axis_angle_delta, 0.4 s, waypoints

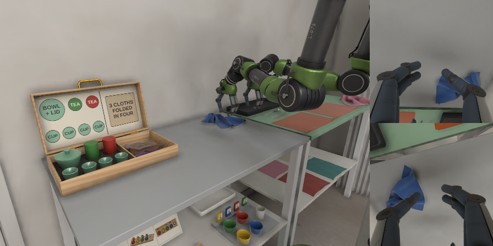R 546 -127 976, 6 0 -100, -99 13 -6, 40, tips 0 -29 145, 12 28 147, -12 28 146. L 548 73 978, 6 0 -100, 100 4 6, 40, tips 0 29 146, 12 -29 147, -12 -28 147. Base. Camera -183 898 1290, 74 -58 -32, -62 -78 -1

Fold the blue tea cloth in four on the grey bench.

right position: 7.2 -5.1 -5.1; rotation: 0.12 0.71 -0.69 3.8; gripper: 4.1; thumb: 0.0 0.0 0.0; index: 0.0 0.0 0.0; middle: 0.0 0.0 0.0
left position: 7.8 -7.6 -5.4; rotation: 0.05 0.22 -0.97 12.5; gripper: 4.0; thumb: 0.0 0.0 0.0; index: 0.0 0.1 0.0; middle: 0.0 0.0 0.0
base: 0.0 0.0 0.0
